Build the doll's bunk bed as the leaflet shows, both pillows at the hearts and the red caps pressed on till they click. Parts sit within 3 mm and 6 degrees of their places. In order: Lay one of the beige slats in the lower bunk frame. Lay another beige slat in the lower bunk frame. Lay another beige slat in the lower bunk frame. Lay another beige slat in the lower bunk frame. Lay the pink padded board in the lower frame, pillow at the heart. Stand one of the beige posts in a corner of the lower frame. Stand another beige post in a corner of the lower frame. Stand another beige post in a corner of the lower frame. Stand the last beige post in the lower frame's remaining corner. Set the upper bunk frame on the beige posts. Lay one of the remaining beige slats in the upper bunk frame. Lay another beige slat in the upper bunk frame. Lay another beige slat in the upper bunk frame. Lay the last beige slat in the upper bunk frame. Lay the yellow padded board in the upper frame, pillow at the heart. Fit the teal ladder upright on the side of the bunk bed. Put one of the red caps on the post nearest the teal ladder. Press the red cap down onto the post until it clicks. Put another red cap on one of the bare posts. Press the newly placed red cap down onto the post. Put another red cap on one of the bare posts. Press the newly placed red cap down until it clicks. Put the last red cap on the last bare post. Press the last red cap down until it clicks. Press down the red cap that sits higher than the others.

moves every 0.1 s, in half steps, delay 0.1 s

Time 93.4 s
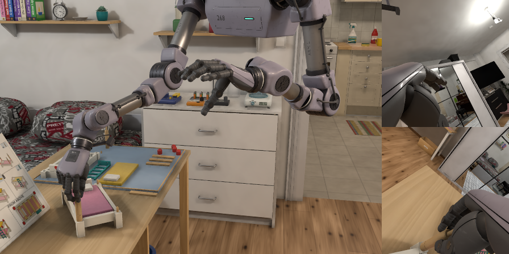C517 R416636534495600500480499402013t514532625i522560625m505561626r488543556l472540551e478559606 L503549491423554466541583539096t515512623i526395624m505394625r484394622l460398603e601573572

Rt500495500i501506500m500506500
Rt501491500i501509500m500510499r500498505l500499504
Rt501493500m500508500r500499505
Rm500504500r500500506l500499504
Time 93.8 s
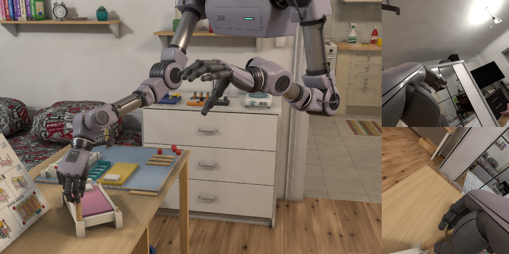C517 R416636534495600500480499402026t515526624i522567625m505568625r488541558l472540553e478559606 L503549491423554466541583539096t515512623i526395624m505394625r484394622l460398603e601573572

Rr500499506l500499504
Rm500499500l500499504
Rl500499504
Rr500500501l500499502
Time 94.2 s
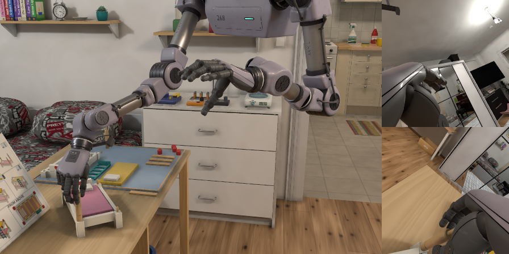C517 R416636534495600500480499402031t515524624i522569625m505570625r489540565l473538558e478559606 L503549491423554466541583539096t515512623i526395624m505394625r484394622l460398603e601573572

Rt500501500r500500501l500499501
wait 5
R501500498
hold
hold
hold
R498478499
